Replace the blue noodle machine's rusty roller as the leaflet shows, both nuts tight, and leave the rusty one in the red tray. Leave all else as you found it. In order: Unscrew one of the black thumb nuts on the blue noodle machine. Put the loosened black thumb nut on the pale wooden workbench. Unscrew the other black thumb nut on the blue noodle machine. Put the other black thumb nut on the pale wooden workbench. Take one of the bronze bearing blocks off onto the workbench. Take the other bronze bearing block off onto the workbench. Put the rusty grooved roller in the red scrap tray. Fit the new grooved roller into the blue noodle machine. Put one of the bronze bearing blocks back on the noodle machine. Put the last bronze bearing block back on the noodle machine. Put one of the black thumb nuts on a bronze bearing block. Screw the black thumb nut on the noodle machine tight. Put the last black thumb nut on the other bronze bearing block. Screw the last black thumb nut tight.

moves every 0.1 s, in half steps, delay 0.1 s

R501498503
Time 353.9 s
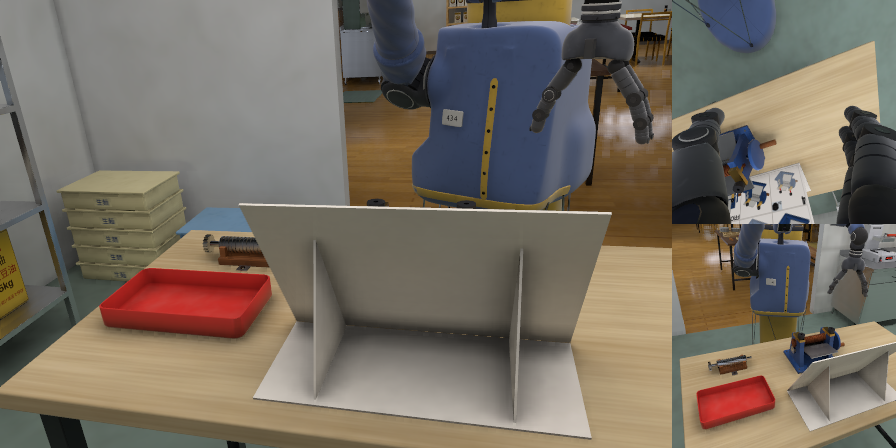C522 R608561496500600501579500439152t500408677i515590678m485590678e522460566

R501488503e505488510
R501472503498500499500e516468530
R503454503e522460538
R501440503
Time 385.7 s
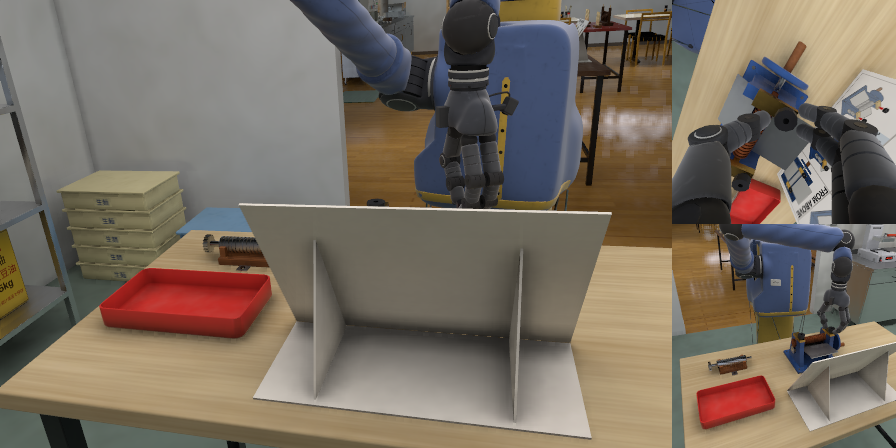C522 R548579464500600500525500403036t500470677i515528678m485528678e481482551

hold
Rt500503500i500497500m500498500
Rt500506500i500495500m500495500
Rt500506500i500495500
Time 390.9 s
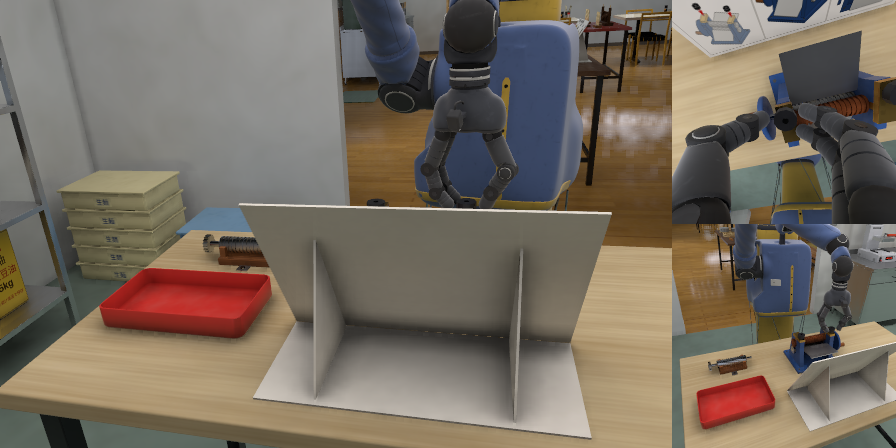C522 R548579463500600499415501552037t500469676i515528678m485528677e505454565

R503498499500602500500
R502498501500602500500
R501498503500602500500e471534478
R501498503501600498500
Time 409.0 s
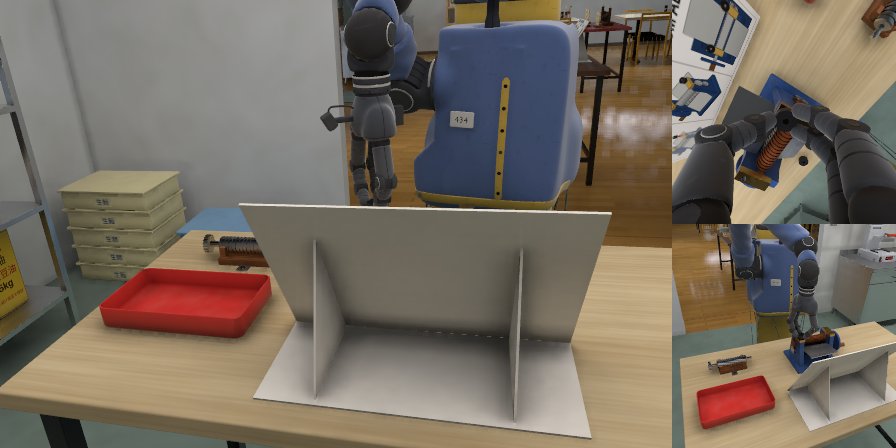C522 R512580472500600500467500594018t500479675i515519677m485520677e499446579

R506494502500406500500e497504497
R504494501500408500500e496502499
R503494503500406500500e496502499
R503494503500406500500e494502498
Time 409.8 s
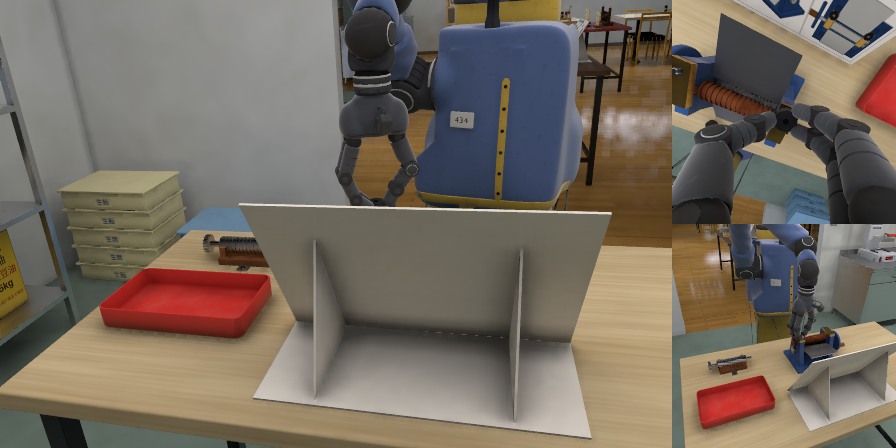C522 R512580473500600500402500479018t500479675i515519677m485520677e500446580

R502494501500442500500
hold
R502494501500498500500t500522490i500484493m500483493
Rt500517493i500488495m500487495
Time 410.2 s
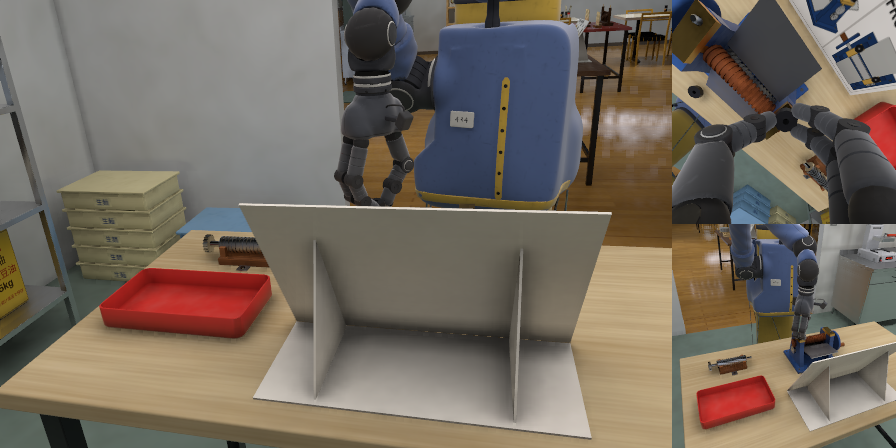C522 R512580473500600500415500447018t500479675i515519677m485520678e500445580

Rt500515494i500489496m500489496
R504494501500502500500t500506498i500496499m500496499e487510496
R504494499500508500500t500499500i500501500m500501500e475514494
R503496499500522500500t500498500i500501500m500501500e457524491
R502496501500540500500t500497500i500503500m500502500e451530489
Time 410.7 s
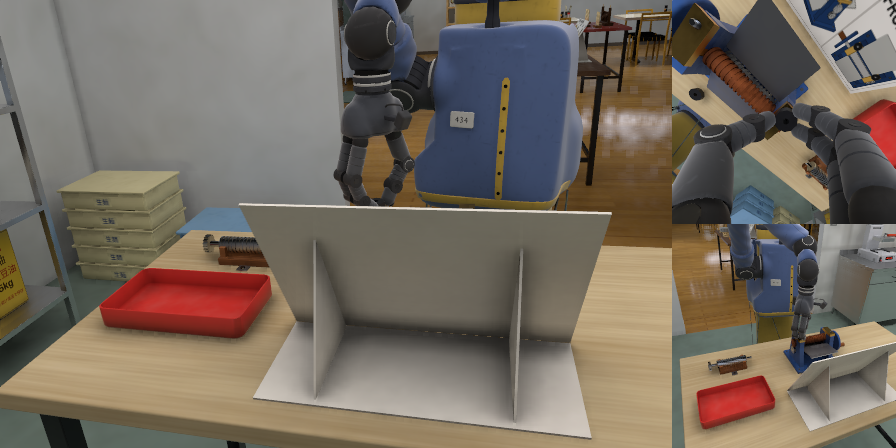C522 R512580473500600500413500451022t500477676i515521677m485522678e497446580

R502498501500566500500t500497500i500504500m500503500
R504498499500588500500t500494500i500507500m500506500
R504500499500600500500
R502500501500600500500
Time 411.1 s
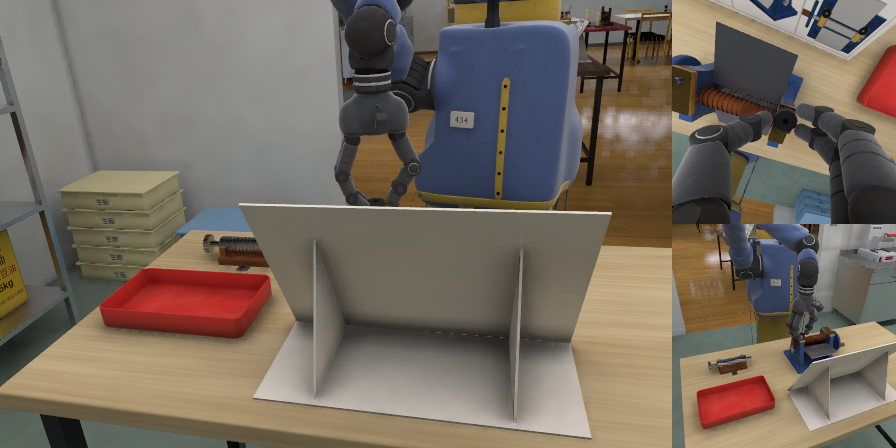C522 R512580472500600500400500505032t500472676i515526677m485526678e487452579

R502498501501600498500
R502498501501602498500i500501501e467532484
R500498500502602501500
R502498501502602501500
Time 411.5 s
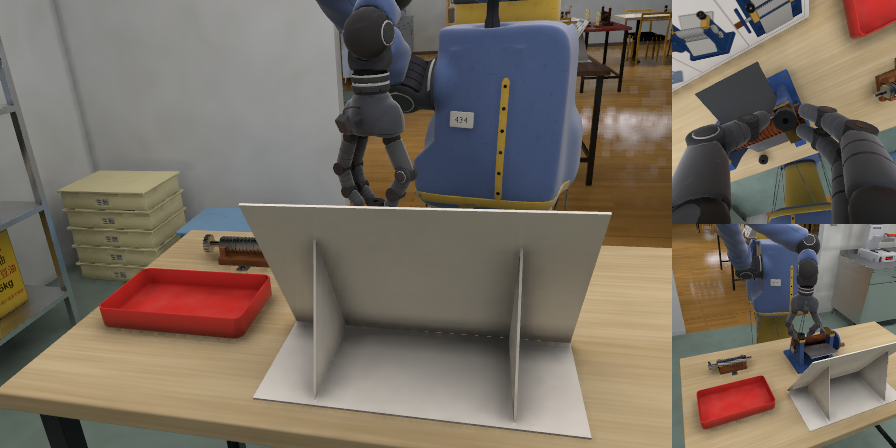C522 R512580472501600500433500574036t500470676i515529678m485528678e478459577

R502498501500600500500t500500501
R500498500500598500500e473530485
R502498501500598500500
R504498501500596500500
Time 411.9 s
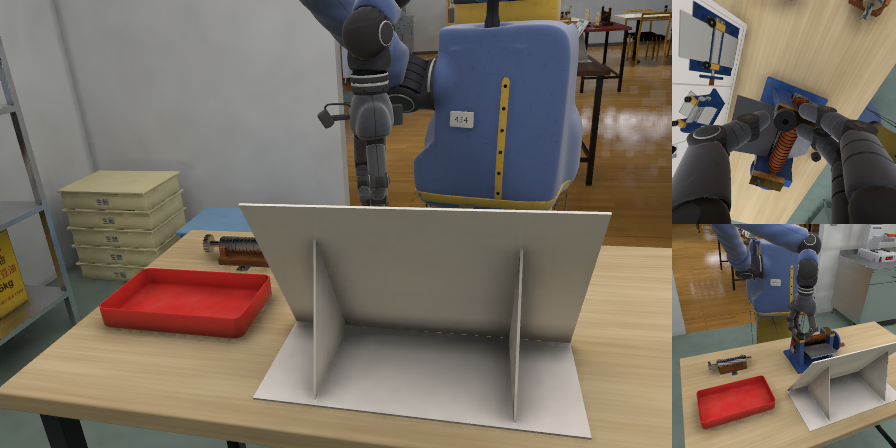C522 R511580472500600500494500600037t500470677i515529678m485529678e471466574

R501498503500596500500e481530488
R499498502502596501500
R501498503502596501500
R504498501500598500500e481528488
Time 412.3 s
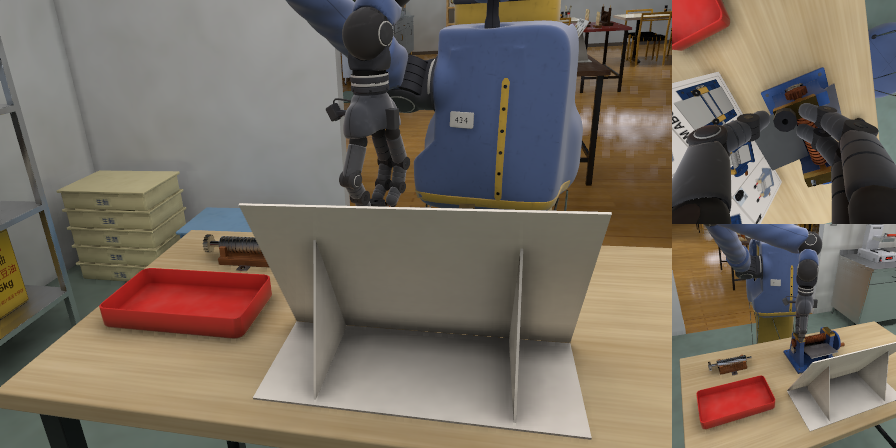C522 R511580472500600500563500578037t500470677i515529678m485529678e466472572

R501500503500598500500
R503498503500596500500
R503498503501596498500e484526491
R503498503501596498500
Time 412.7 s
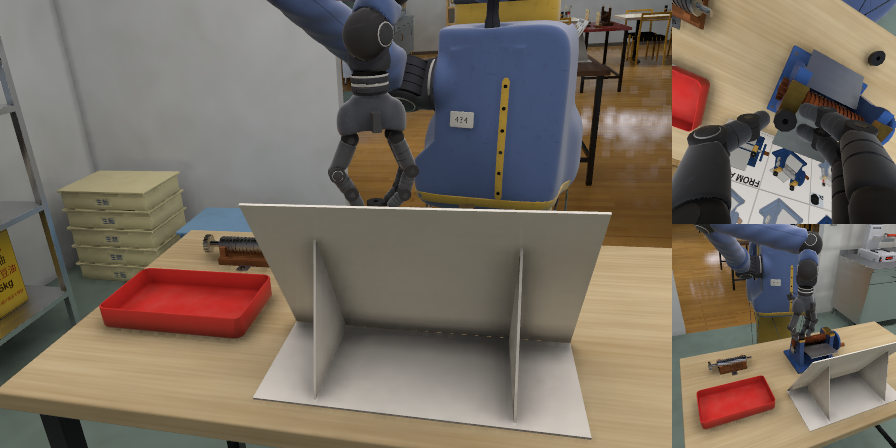C522 R511580472500600500599500514037t500470677i515529678m485529678e462478570

R503498503500594500500
R503498503500590500500e489522488
R504498501500586500500e501502496
R504496501500586500500e506492500
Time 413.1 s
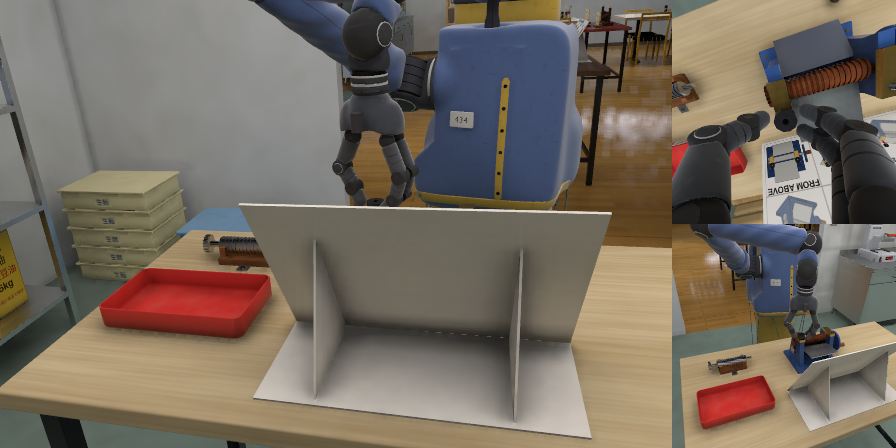C522 R511580473500600500583500444037t500470677i515529678m485529678e459482569

R505496504500586500500
R503498503500584500500e492516493
R502500501501574498500e501504498
R504496501500542500500
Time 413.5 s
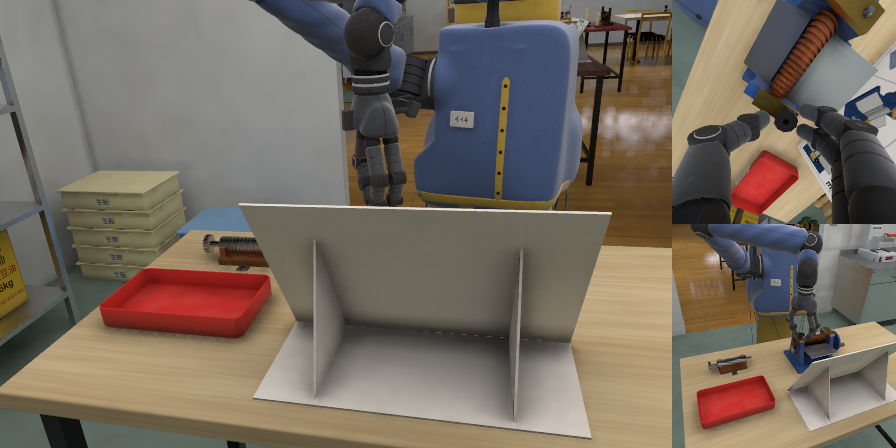C522 R511580473500600500525500403037t500470677i515529678m485529678e459482569

R506496502500512500500
hold
hold
Rt500506500i500494500m500495500
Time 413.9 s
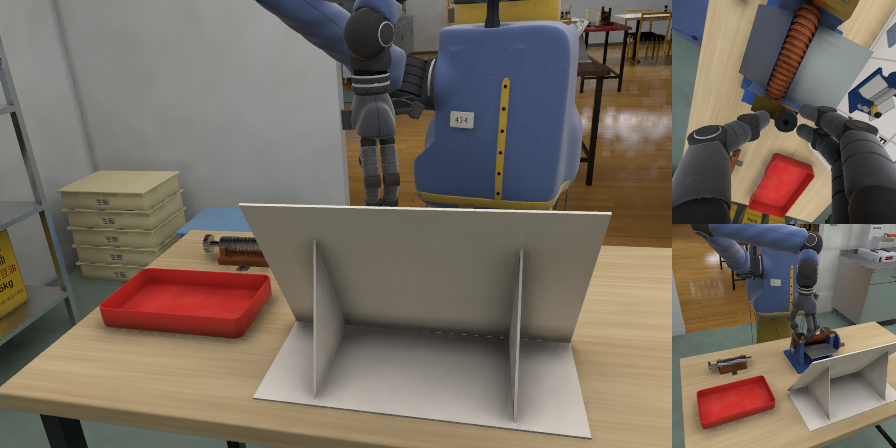C522 R512580473500600500513500401037t500470677i515529678m485529678e460482569

R502496501
Rt500506500i500494500m500495500
Rt500505500i500495500m500495500
Rt500505498i500496499m500497499
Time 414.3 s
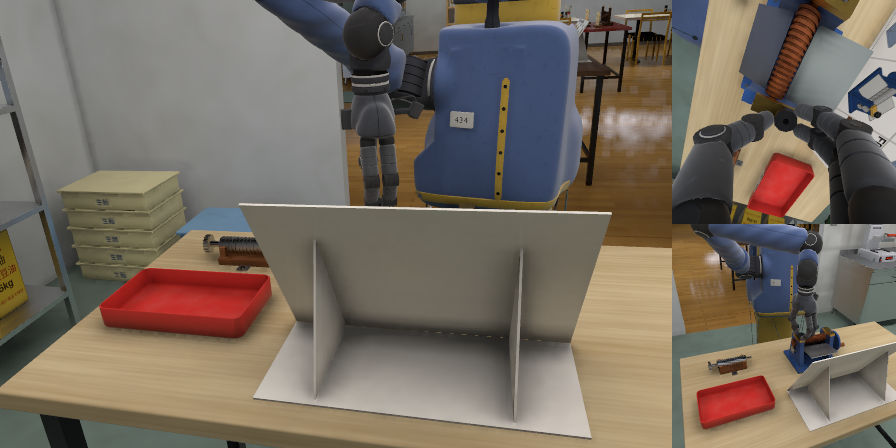C522 R512580473500600500513500401025t500476677i515523678m485523678e459482569

Rt500514494i500489496m500490496
R502498501500492500500t500521490i500484493m500485494e504494501
R502496501500472500500t500520492i500485494m500487495e518472510
R502496501499450502500t500521491i500483494m500485495
R502496501499426502500t500522491i500482494m500485495
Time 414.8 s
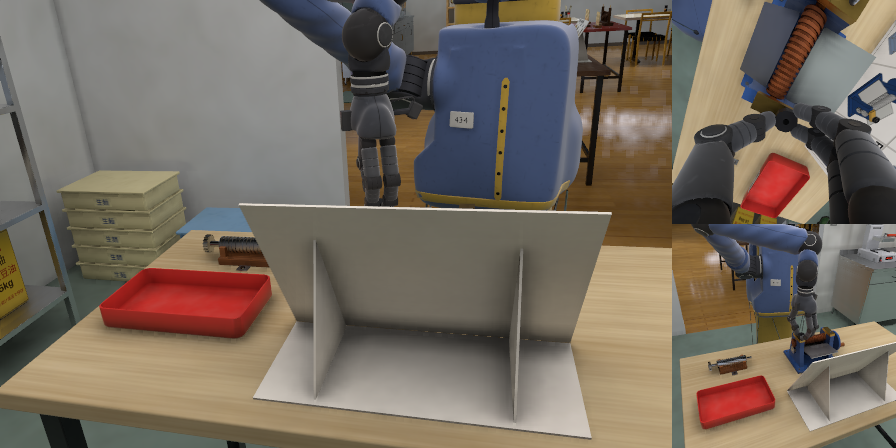C522 R511580473501600500519500402020t500478676i515521677m485520677e461478570

R503494499500408500500
R503494499500402500500i500483494
R503496499499404502500t500521491i500484494m500486495e517478505
R503496499499404502500
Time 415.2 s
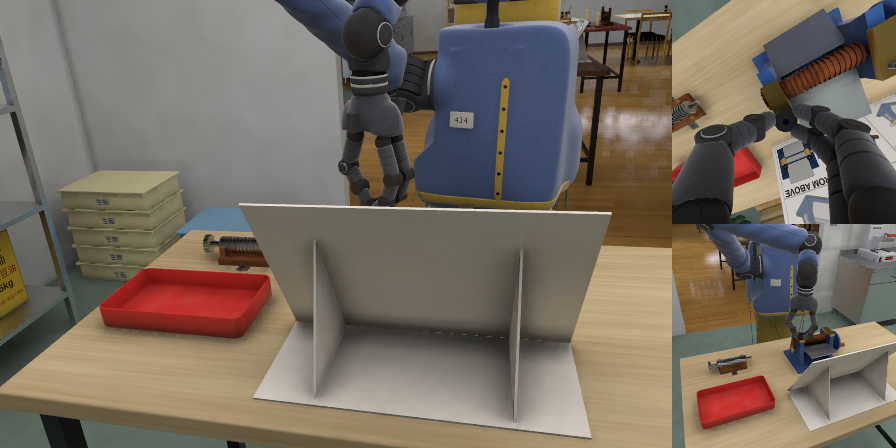C522 R511580473500600500571500430020t500478676i515520678m485520677e464475571

R504494499500404500500t500520492i500485495m500487496e521474507
R504494499500404500500m500488496
R504494499499402502500t500520492i500486495
R504494499499404502500t500519493e525476508
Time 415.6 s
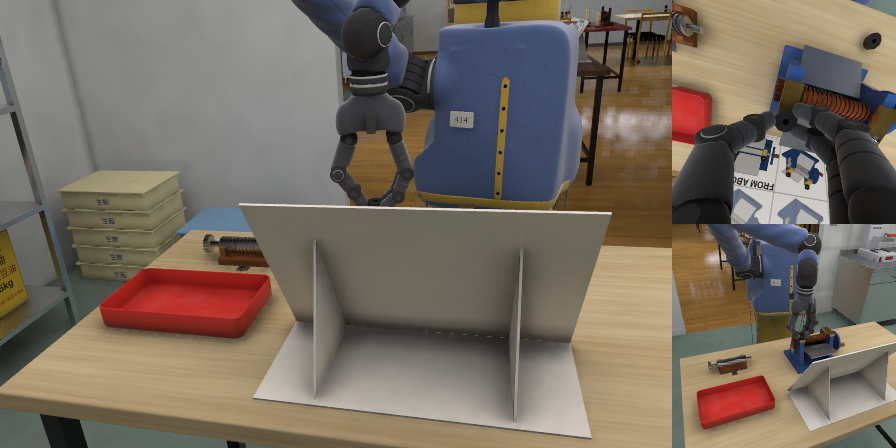C522 R511580472500600500600500506020t500478676i515520678m485520677e469468573

R504494499500402500500t500518493i500487495m500489496
R504494499500400500500e527474506
R504494499498400499500t500517493m500490496
R506496500497400501500i500488496e531472508
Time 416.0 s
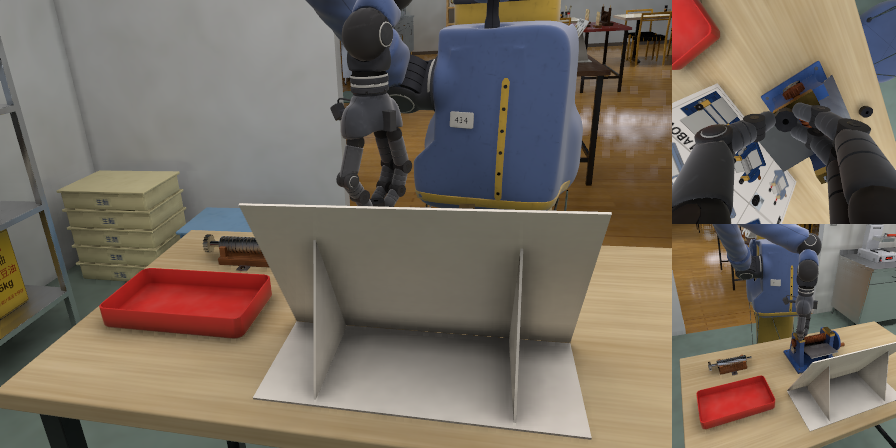C522 R511580472500600501568499573020t500478676i515520678m485520677e475462575

R506494500499400502500m500491497
R506494502499400502500
R506494502500398500500e536474507
R506494502500400500500
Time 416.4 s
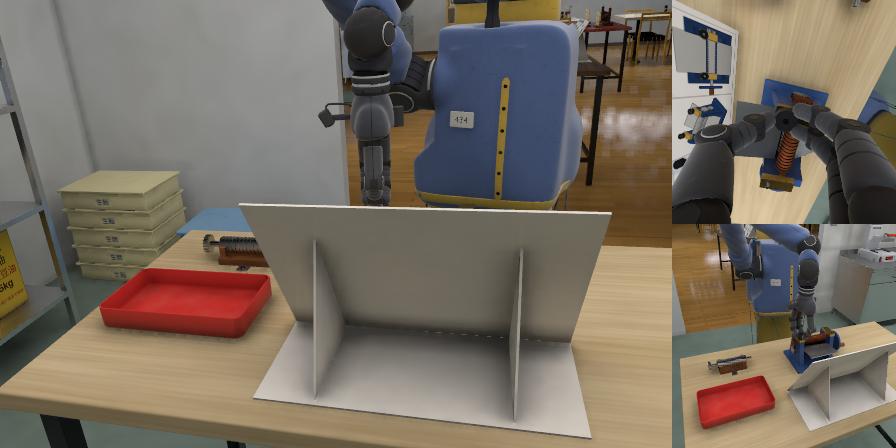C522 R512580472500600500498500600020t500478676i515521678m485520677e483456577

R506494502498400499500
R505494504498398499500e540476506
R505494504499396502500
R505494504499398502500
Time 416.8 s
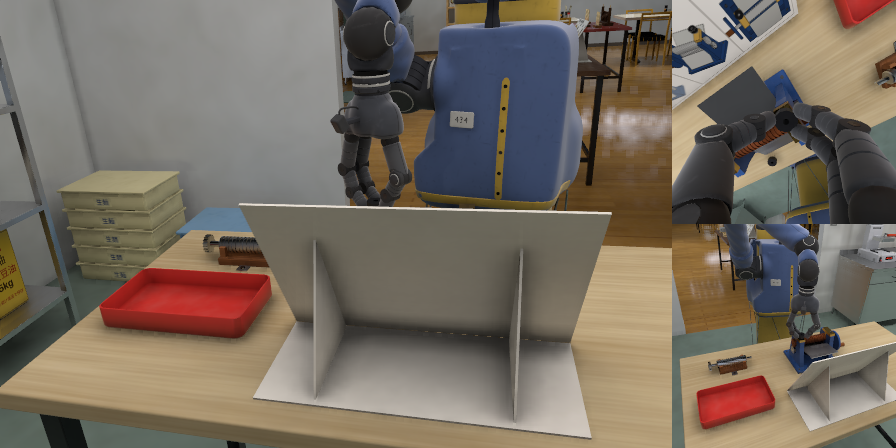C522 R512580472500600500428500569020t500478676i515521678m485520677e492449579

R503494503498400499500
R503494503498406499500e510496501
R501494503500408500500t500515494i500487495m500489496e495504496
R501494503500408500500e493504496
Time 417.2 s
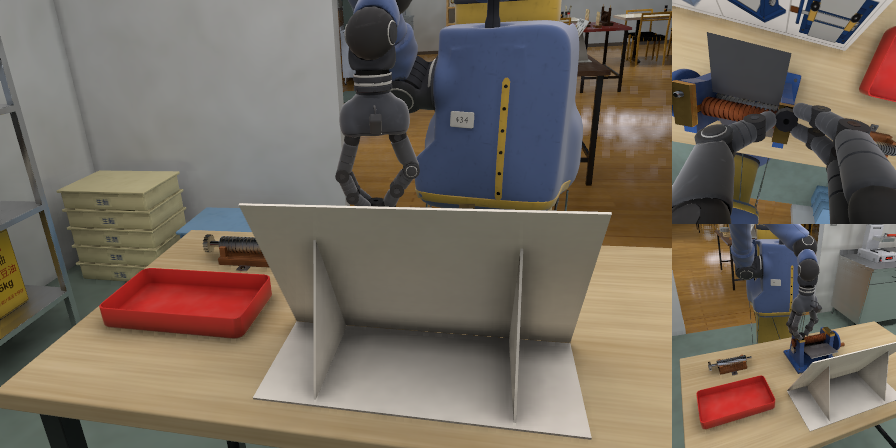C522 R512580472500600500400500500020t500479676i515521678m485521678e500445580

R501494503500420500500m500490496e495504496
R502494501500454500500t500516494
hold
Rt500514495i500488496m500491497
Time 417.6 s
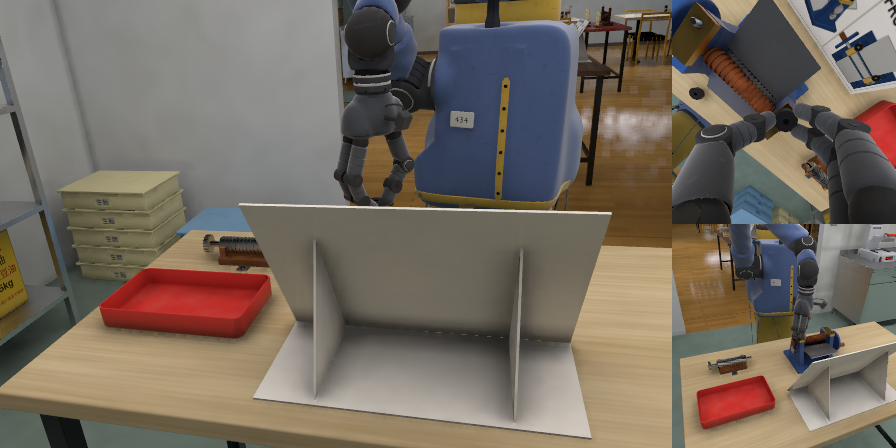C522 R512580473500600500414500448020t500478676i515521678m485520677e500445580

Rt500516493i500487495m500490496
Rt500511496i500491497m500493498
R502494501500504500500t500503499i500498499m500498499e485510495
R504494501500512500500t500499500i500501500m500501500e469518492
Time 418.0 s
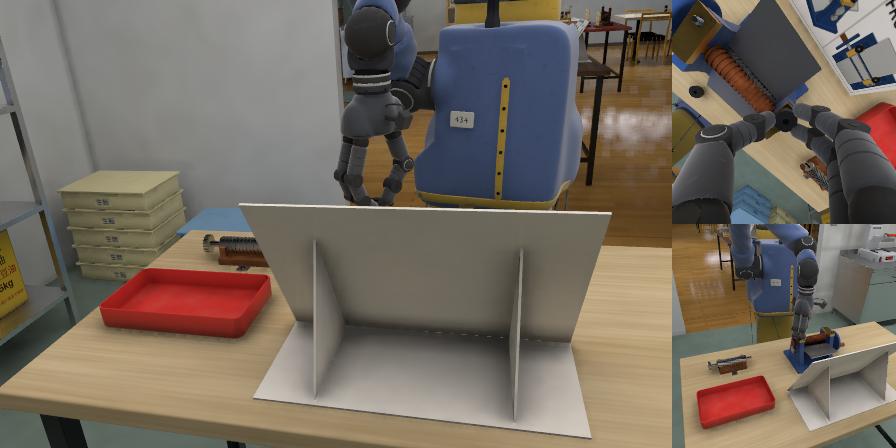C522 R512580473500600500415500447021t500478676i515521678m485520677e500445580

R502496501500526500500t500498500i500502500m500502500e453528490
R502496501500546500500t500497500i500503500m500503500
R502498501500572500500t500495500i500505500m500505500
R504498499500592500500t500495500i500505500
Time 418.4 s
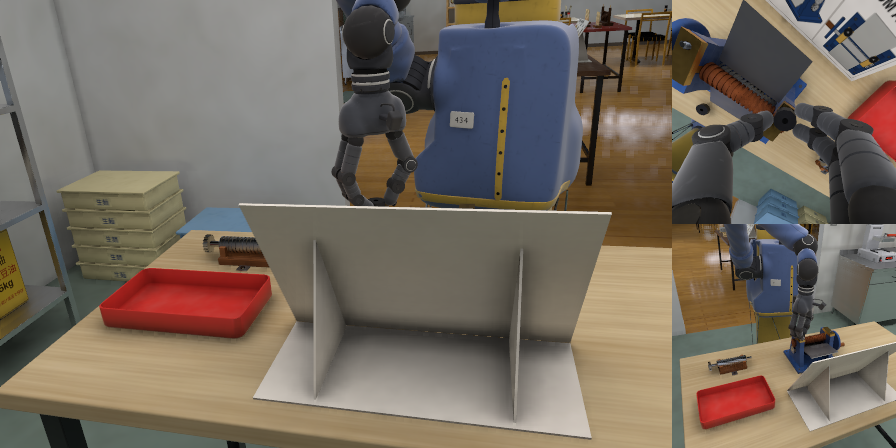C522 R512579472501600500404501473028t500474677i515524678m485524678e491449580

R504500499500600500500
R503498499502602501500t500499500m500502500
R502498501502602501500
R503498499500598500500
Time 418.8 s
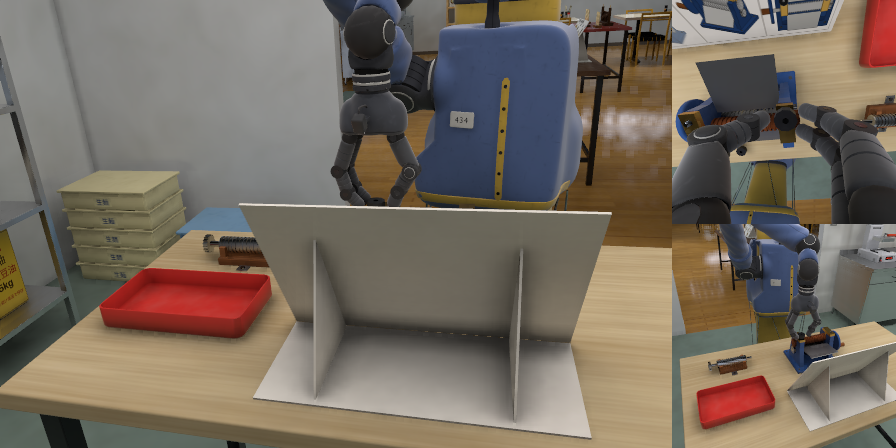C522 R512580472500600500408500539036t500470677i515528678m485528678e482456577

R500498500500600500500
R500498500500600500500e471530485
R502498501500600500500
R502498501500598500500
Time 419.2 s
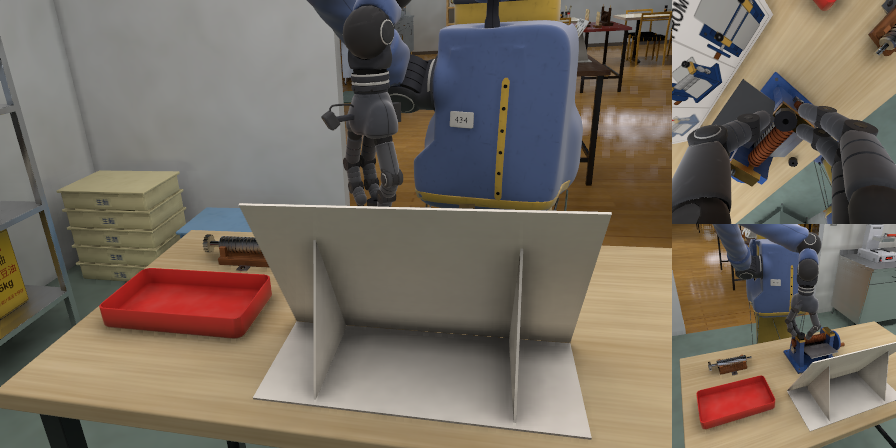C522 R512579472500600500461500592036t500470677i515528678m485528678e474463575

R500500500500598500500e478532485
R502500501501598498500
R502496501500596500500
R501498503502594501500e483526486
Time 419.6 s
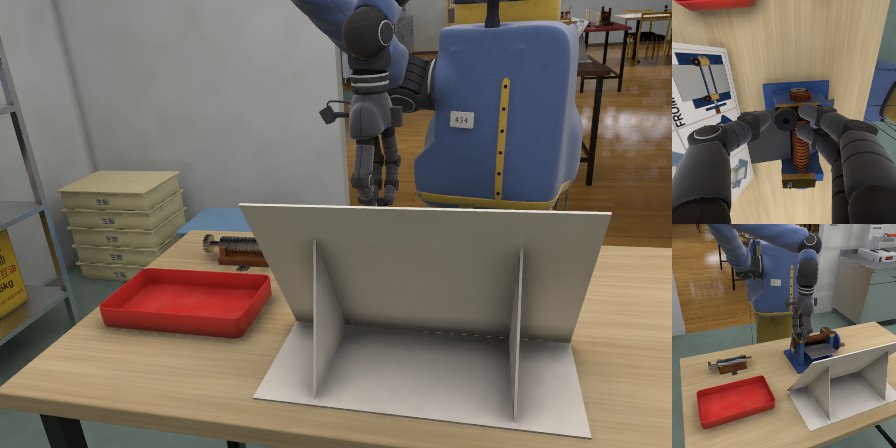C522 R511580472500600499544500590036t500470677i515528678m485528678e468469573

R503498503502596501500
R503498503500596500500
R501498503500594500500e480528490
R501498504501594498500
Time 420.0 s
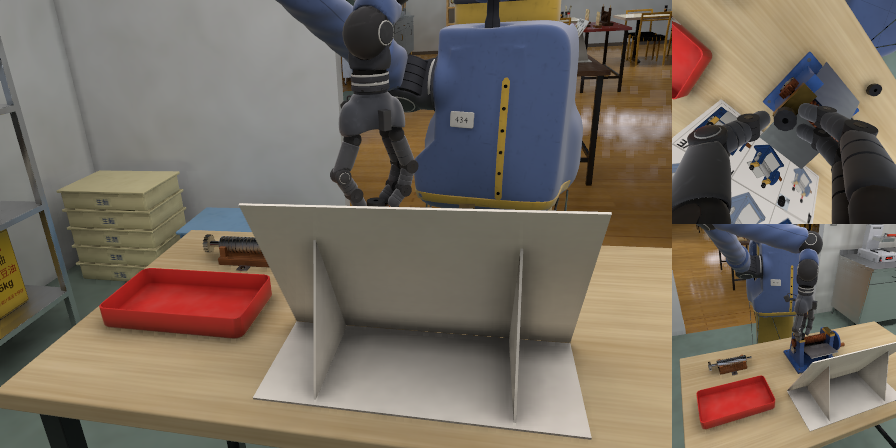C522 R511580472500600500593500537036t500470677i515528678m485528678e464475571

R503498503500596500500e486526490
R503498503500598500500
R504498501500596500500e489524488
R504498501501592498500
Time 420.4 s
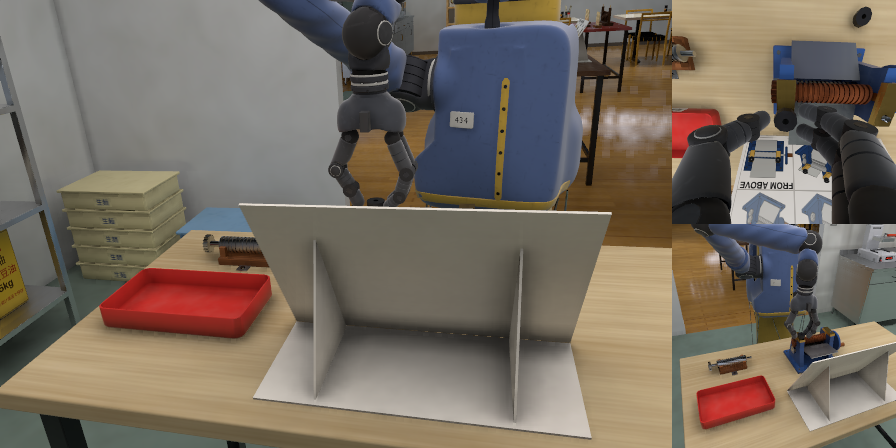C522 R511580473500600500593500464036t500470677i515528678m485528678e460480570

R503498503501586498500e499504496
R503498503500588500500e508490500
R506494502500592500500
R504498501500590500500e490520491
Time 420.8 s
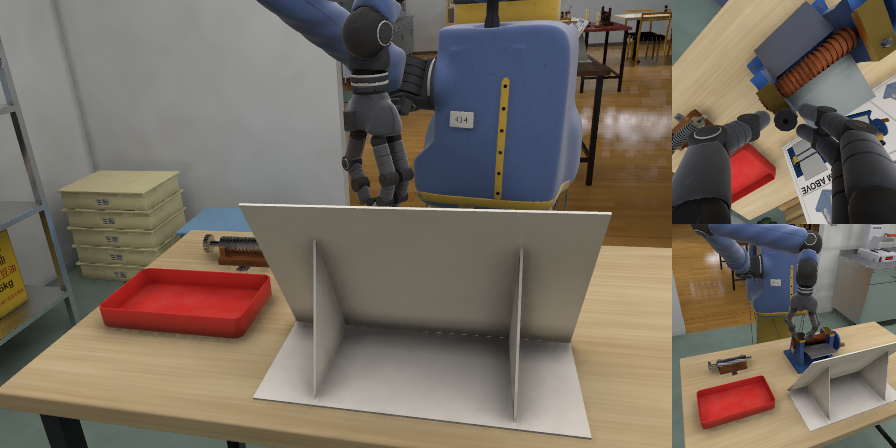C522 R511580473500600500557500418036t500470677i515528678m485528678e460481569

R501500503500558500500
hold
R504496501500502500500
hold
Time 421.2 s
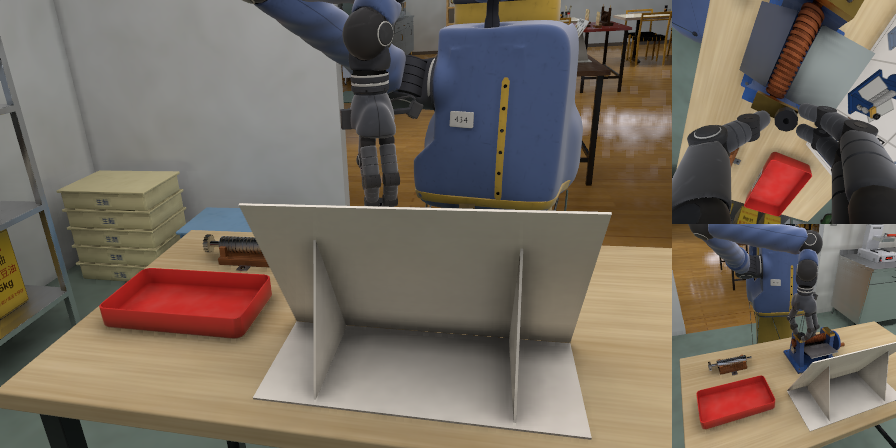C522 R511580473500600500516500401036t500470677i515528678m485528678e458483569

hold
hold
Rt500506500i500495500m500495500
hold
Rt500506500i500495500
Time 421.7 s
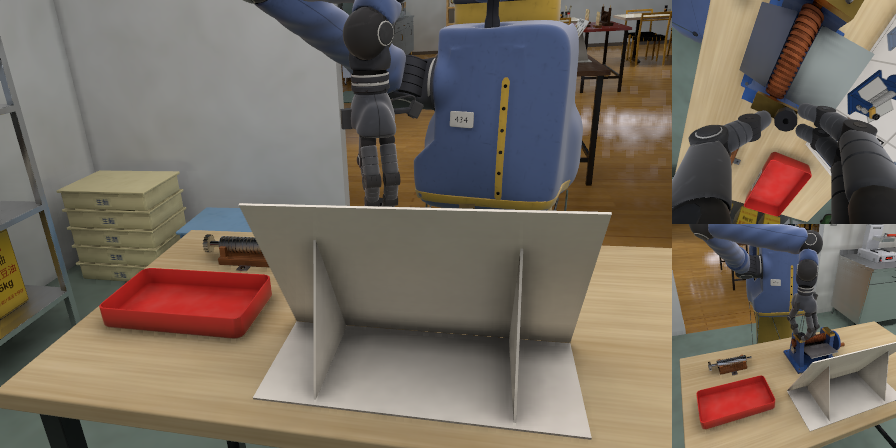C522 R511580473500600500516500401031t500473677i515526678m485526678e458483568

Rt500505500i500495500m500495500
Rt500502499i500499500m500499500
Rt500511496i500493498m500493498
Rt500519492i500486495m500486495
Rt500522491i500484494m500484494
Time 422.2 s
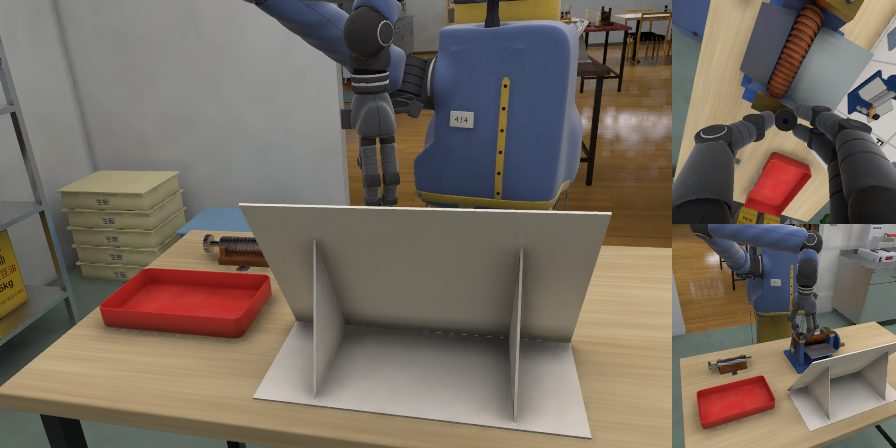C522 R511580473500600500516500401022t500477676i515522678m485523678e458483568

R502496501500490500500e508490502
R503496499500468500500t500519492i500486495m500486495e518472510
R502496501500444500500t500518493i500487496m500488496
R502496501499420502500i500488496
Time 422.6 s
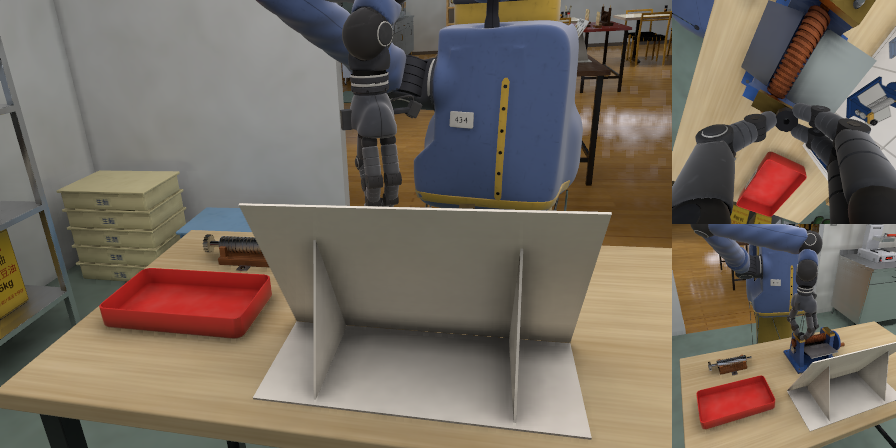C522 R511580473500600500527500404019t500479676i515520677m485520677e460480570

R503496499499408502500t500517493
R503496499500404500500t500516494i500488496m500489497
R503496499500404500500i500489496e515478505
R503496499499404502500t500515494m500490497
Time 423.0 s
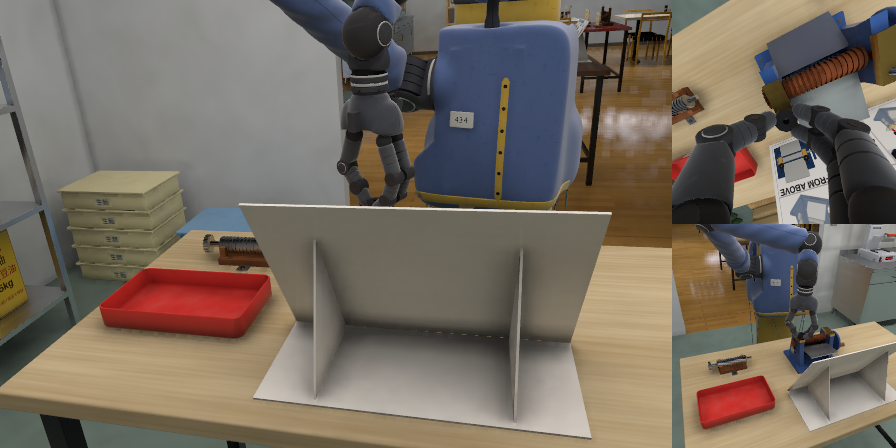C522 R511580473500600500575500434019t500479676i515520678m485520677e463476571

R504496499499402502500
R504496499500404500500t500514495i500490497m500491497e521478507
R504496499500404500500
R504494499499404502500i500491497
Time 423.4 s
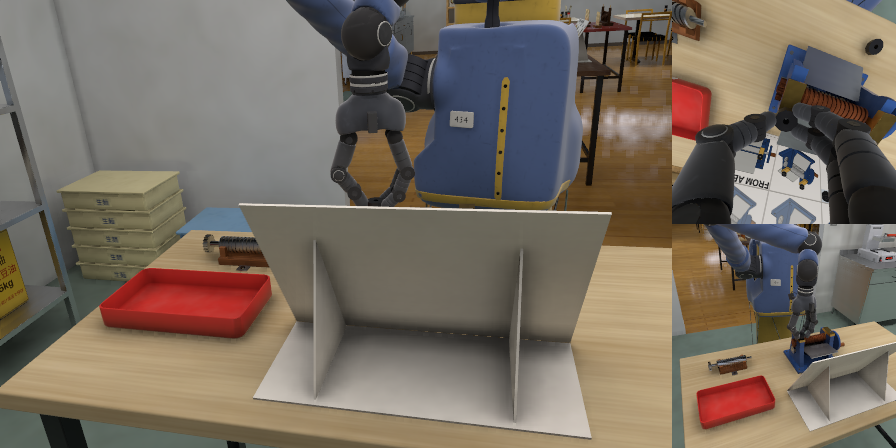C522 R511580472500600500599500512019t500479676i515520678m485520678e467470573

R504496499499402502500t500514495e525474506
R504496501500400500500t500513495m500492497
R504496501500400500500i500492497e527474506
R504496501497402501500t500512495
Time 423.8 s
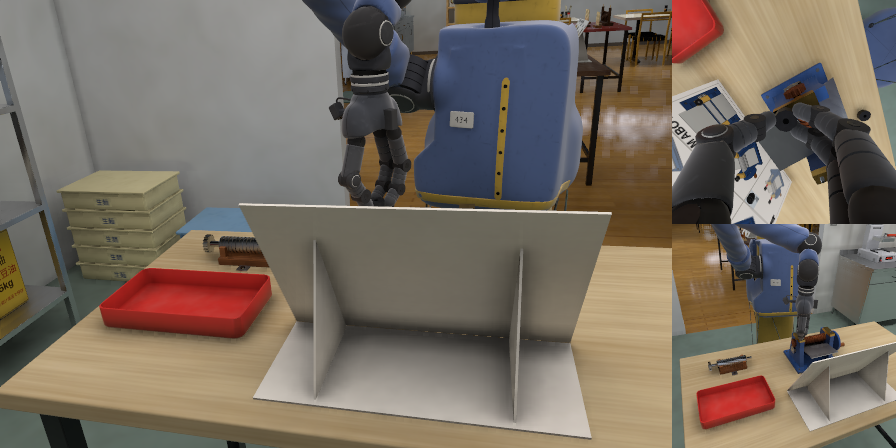C522 R511580472500600501564500577019t500478676i515520678m485520677e473464574

R506494502497402501500
R504494501500400500500t500513495e534474504
R504496501500400500500
R504494501499400502500t500515495i500490497m500491497
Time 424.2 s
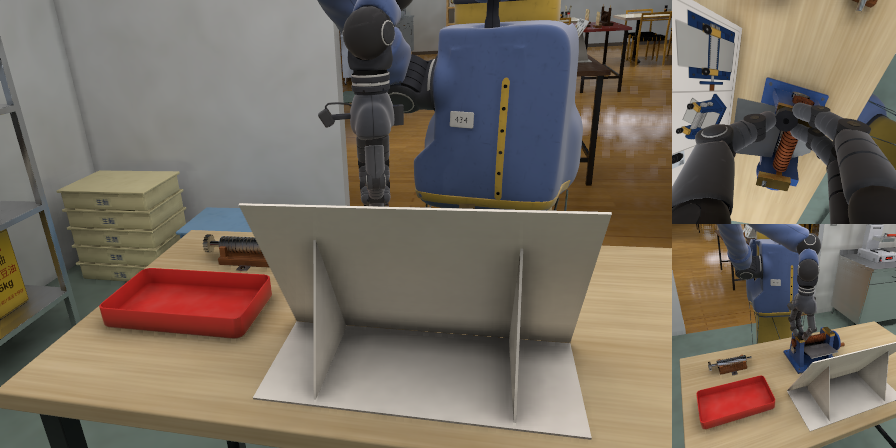C522 R512580472500600500502500600020t500478676i515520678m485521677e480458576

R503494503499398502500
R503494503500398500500m500490497e539474508
R503494503498398499500t500514495m500491497
R503494503497396501500t500512495i500492497m500492497
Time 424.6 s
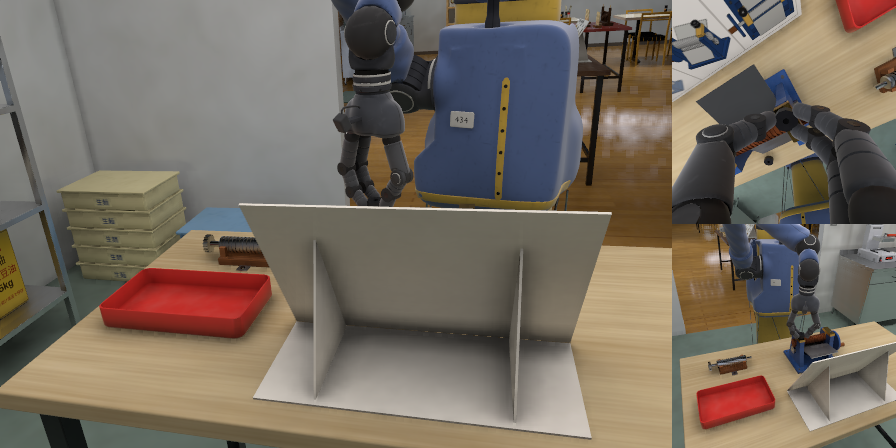C522 R512580472500600501425500566019t500479677i515520678m485521677e489451578

R501496503499398502500t500511496
R501494503500400500500t500510496i500493497m500493498
R501494503500404500500m500494498e523490501
R501494503499408502500e507498498
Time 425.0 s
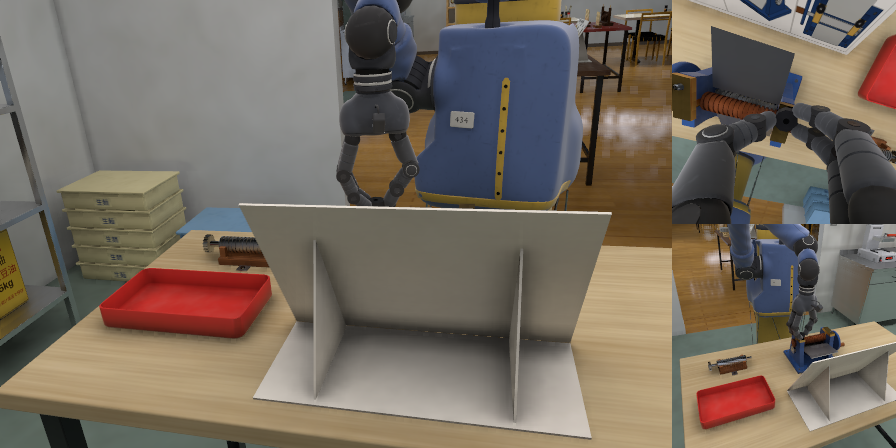C522 R512580473500600500400500493020t500479677i515520678m485521678e498446580

R500494500500434500500m500493498
R500494500500472500500
Rt500512495i500492497m500492497
Rt500513495
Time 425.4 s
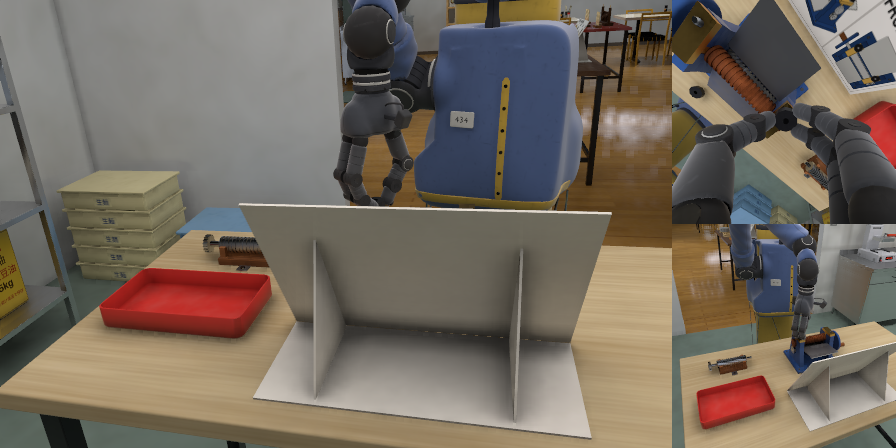C522 R512580473500600500415501447020t500478677i515520677m485521678e500445580

hold
R503494499t500506498i500496499m500496499e485510493
R503494499500506500500t500499500i500501500m500501500e477514493
R503496499500518500500t500498500i500502500m500502500e463520491
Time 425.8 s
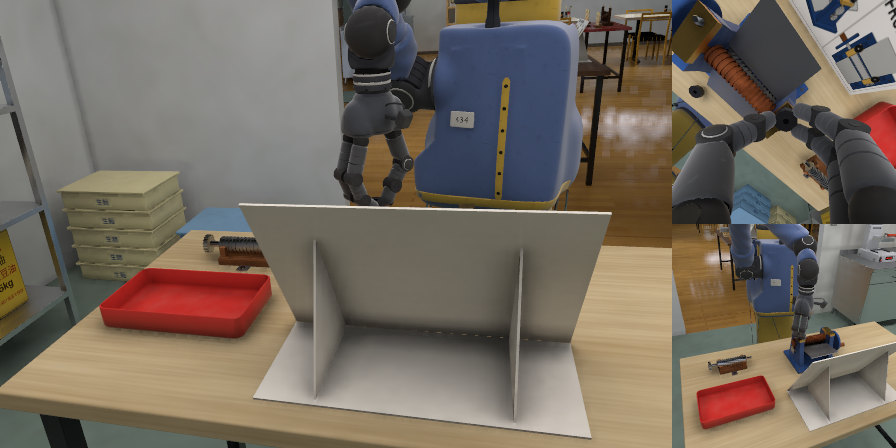C522 R512580473500600500415500447021t500478677i515521678m485521678e499445580

R504496499500534500500t500498500i500503500m500503500e451530489
R503498499500558500500t500497500i500504500m500504500
R502498501500584500500t500494500i500505500m500506500
R504498501500598500500t500494500i500505500m500504500
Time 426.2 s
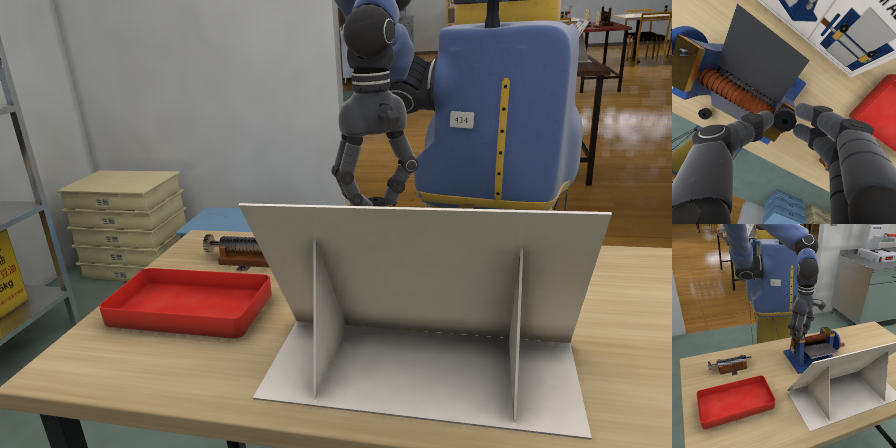C522 R512579472500600500404500471027t500475677i515523678m485524678e490450579

R503498499500600500500t500497500
R503500499500600500500m500501500
R503498499500602500500
R502498501500600500500e472530483
